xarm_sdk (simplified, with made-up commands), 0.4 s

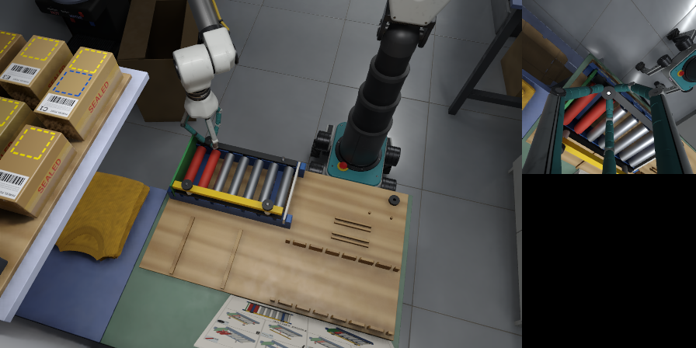R 397 -469 862, 0 0 -100, -22 98 0, 23, tips 0 -18 198, 15 9 198, -15 10 199. Base. Camera 952 -140 1765, -47 -15 -87, -27 96 -2
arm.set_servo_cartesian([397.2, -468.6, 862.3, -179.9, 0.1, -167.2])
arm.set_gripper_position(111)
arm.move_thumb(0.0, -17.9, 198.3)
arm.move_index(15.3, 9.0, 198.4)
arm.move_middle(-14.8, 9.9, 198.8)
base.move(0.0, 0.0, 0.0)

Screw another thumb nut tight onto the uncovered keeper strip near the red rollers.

arm.set_servo_cartesian([397.3, -469.7, 862.7, -179.9, -0.1, -227.6])
arm.set_gripper_position(40)
arm.move_thumb(0.0, -4.0, 193.3)
arm.move_index(-2.5, -1.2, 191.4)
arm.move_middle(2.2, -4.1, 190.8)
base.move(0.0, 0.1, 0.0)
